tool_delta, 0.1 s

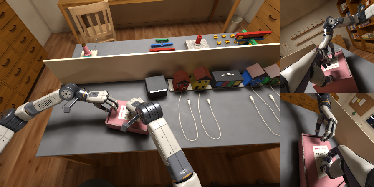R -64 615 283, -1 100 5, -59 -4 80, 12, tips 16 36 121, 23 63 123, 6 64 124, -10 40 60, -21 40 54. L -178 601 305, 51 83 -20, -86 51 -6, 29, tips 15 -24 124, 24 -68 125, 6 -68 125, -10 -41 66, -21 -39 59. Base. Camera 696, -5 83 55, 100 5 0

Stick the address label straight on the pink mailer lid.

R499499509502500500513t499492502i501504501m500503502r499501501l500500500 L498503501500500500511t499510500i500500500m500500500r500500499l499500500
